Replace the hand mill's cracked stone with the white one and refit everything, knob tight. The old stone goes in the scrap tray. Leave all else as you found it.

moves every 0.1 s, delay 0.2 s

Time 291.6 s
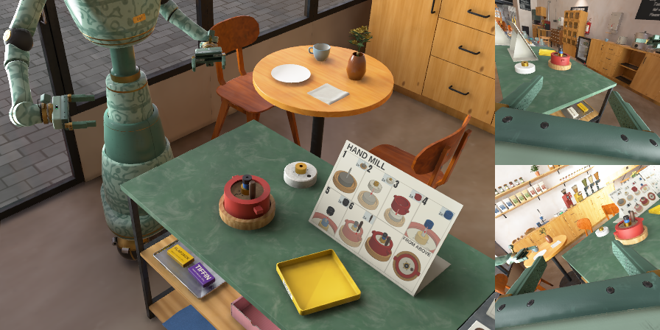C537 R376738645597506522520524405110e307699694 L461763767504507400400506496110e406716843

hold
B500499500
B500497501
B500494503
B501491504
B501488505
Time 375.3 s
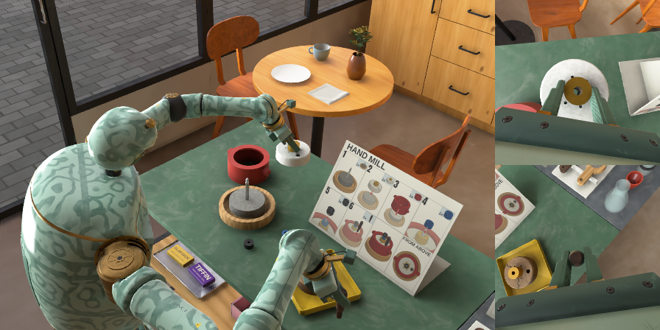C537 R559760467555583504507500400021e491723403 L536774642554583515526500403042e434730642

L457480476500507499500e463494513
L456484476500506499500e462494511
L456489476500504499500e465495508
L459492478500502499500e467497506
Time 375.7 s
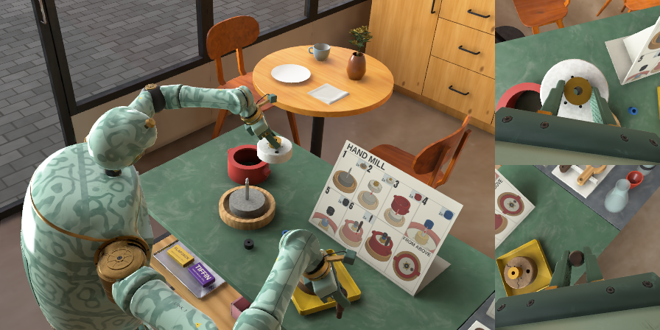C537 R559760467555583504507500400021e491723403 L518767632555583508515500401042e418727649

L469493483
L478495488
L489495494
hold
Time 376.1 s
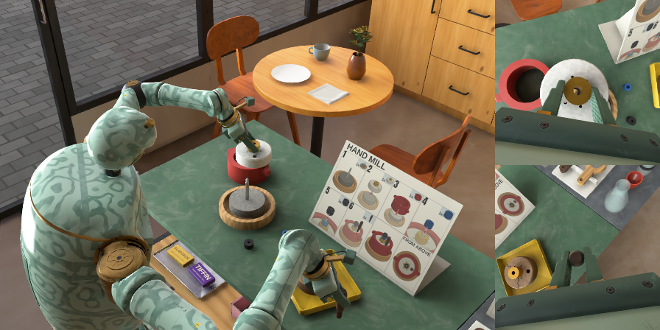C537 R558760467556583504507500400021e491723403 L505766625555583507513500401042e407727650

L499495499
hold
hold
hold
L499495499
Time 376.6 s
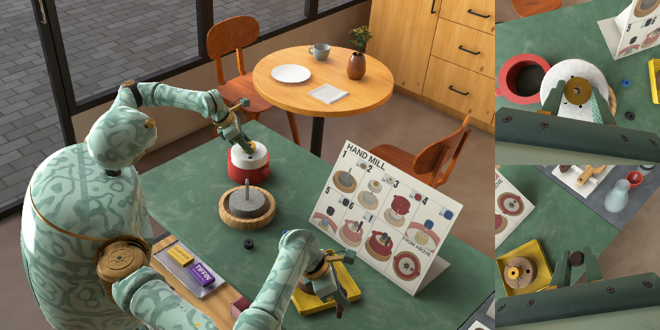C537 R559760467556583504507500400021e491723403 L503765624555583507513500401042e407727650

L498495498
hold
hold
L499496498
L498496489
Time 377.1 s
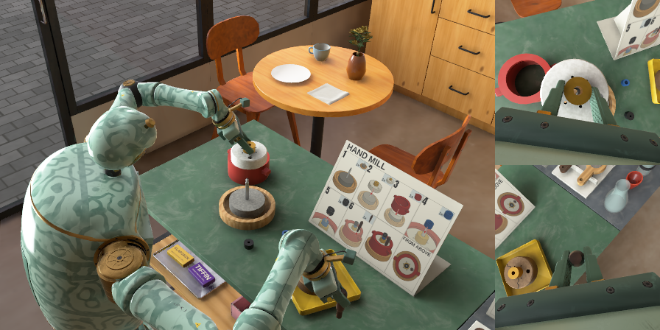C537 R559760467556583504507500400021e491723403 L503765624555583507513500401042e407727650

L496496478500501498500
L495497472
L494499470
L495502470501500499500
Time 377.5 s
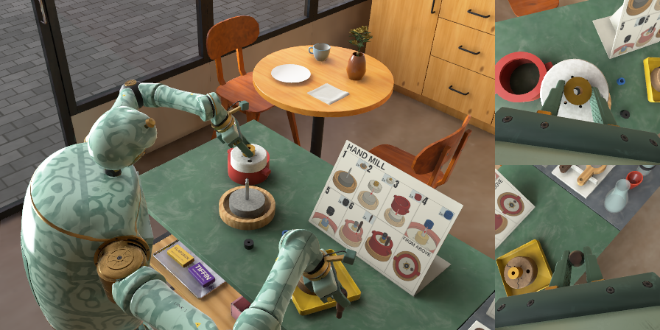C537 R558760467556583504507500400021e491723403 L502765615556582507512500401042e409727650

L496505474
L497506483
L498506493
L498505498
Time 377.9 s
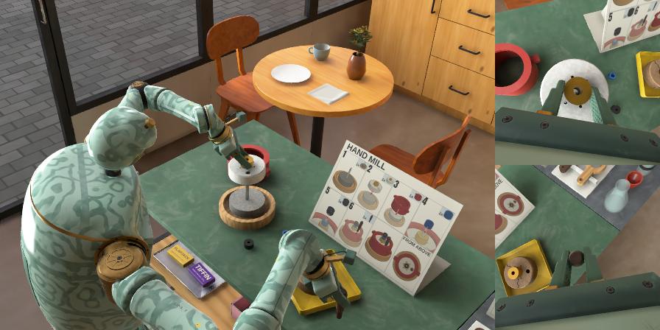C537 R559760467555583504507500400021e491723403 L501769606557582508512501401042e414728649

L498504499500500499500
L498503500
L498503500
L499503500
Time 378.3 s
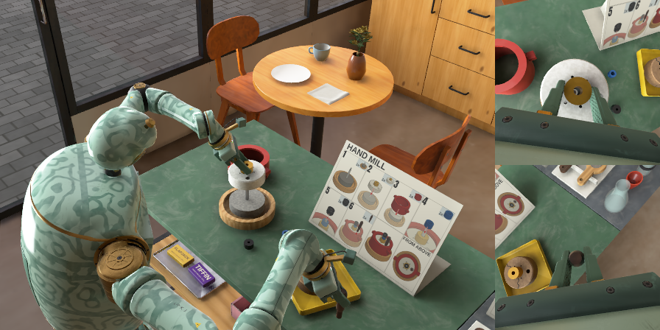C537 R559760467555583504507500400021e491723403 L500772606557582507512500401042e414729649

L499503499
L498503499
L498503499
hold
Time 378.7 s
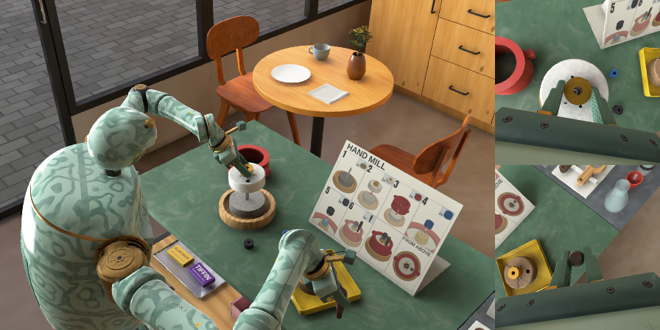C537 R559760467555583504507500400021e491723403 L500776605557582507512500401042e414730649

hold
hold
L498507500
L499518500
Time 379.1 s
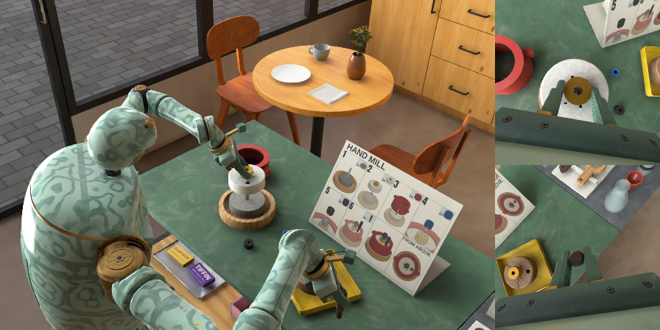C537 R559760467556583504507500400021e491723403 L500776606557582507512500401042e414731649

L498523500
L498523499e501506499
L498518499
L498513500
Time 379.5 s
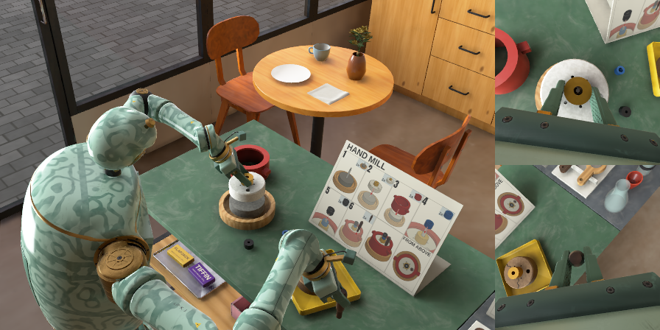C537 R559760467555583504507500400021e491723403 L501787605557582507512500401042e414734649

L498509500
L498506500501500500500
L498502499
hold
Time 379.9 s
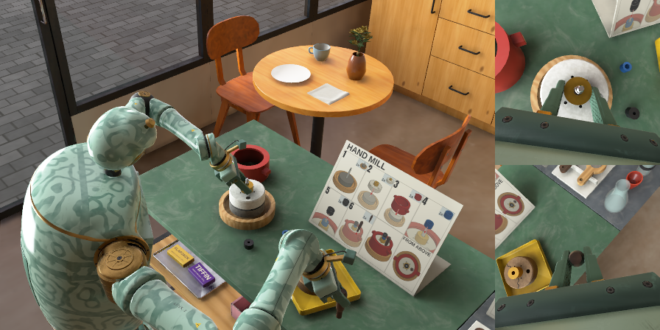C537 R559760467556583504507500400021e491723403 L500793606557582507512500401042e415737649

hold
L499500500500500500511
hold
L499500499
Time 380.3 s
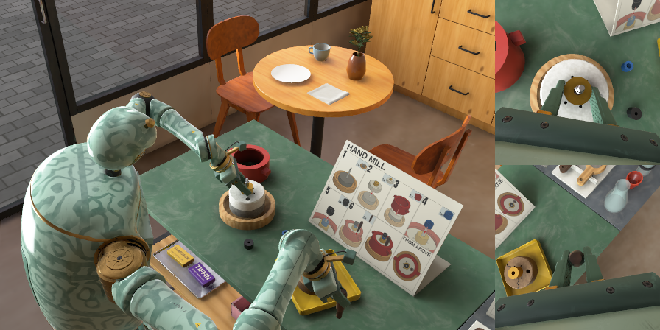C537 R558760467556583504507500400021e491723403 L501793606557582507512500401053e415737649

hold
L499493500
L499480500
L499469500
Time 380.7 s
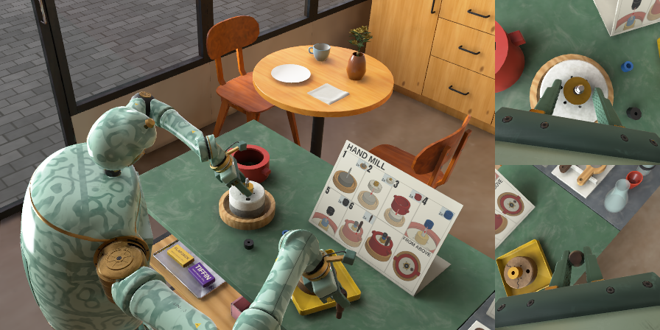C537 R558760467556583504507500400021e491723403 L500791605557582507512500401053e415736649

L499463499
L498465504499499501500
L497474513498496502500
L495485527496492504500
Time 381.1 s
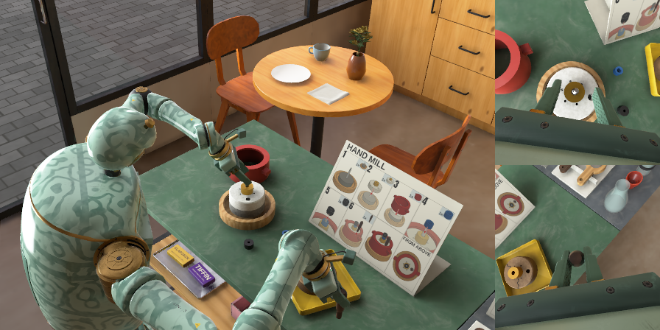C537 R558760467556583504507500400021e491723403 L500776607556582507514500401053e414731649

L492496542495488507500
L491503550494486508500
L490508552494485508500
L490512553495484508500
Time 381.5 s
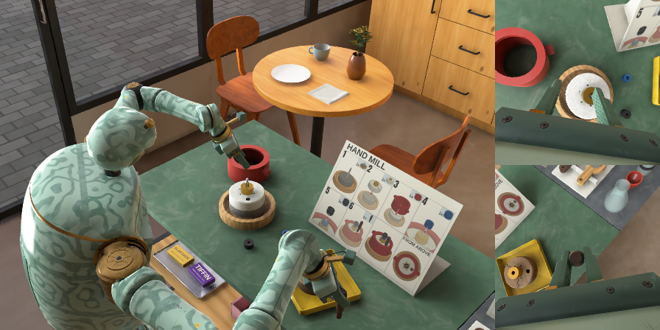C537 R558760467556583504507500400021e491723403 L497775626545588510532494406053e407729650

L490514553496484508500
L490515552497484508500e500498500
L490517551497484508500
L491518550498484507500
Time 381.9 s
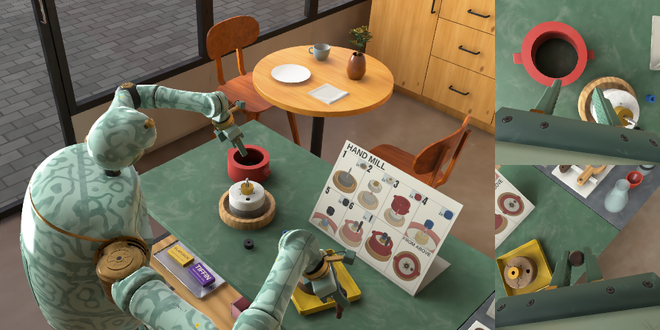C537 R558760467556583504507500400021e491723403 L493782649531594514555494417053e404729651

L491521548499484507500
L493520540500487506500
L495517527500491504500
L497512514501495502500
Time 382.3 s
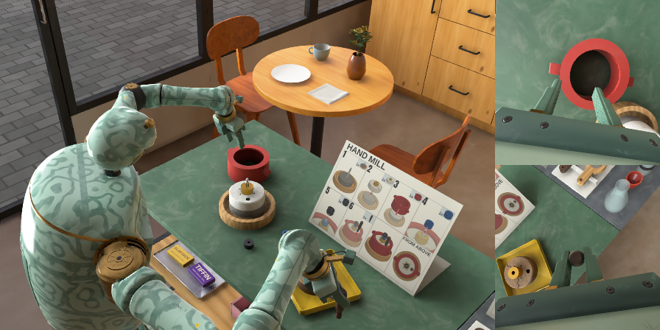C537 R558760467556583504507500400021e491723403 L491790667519597516570498429053e408730650

L499505505
hold
hold
hold
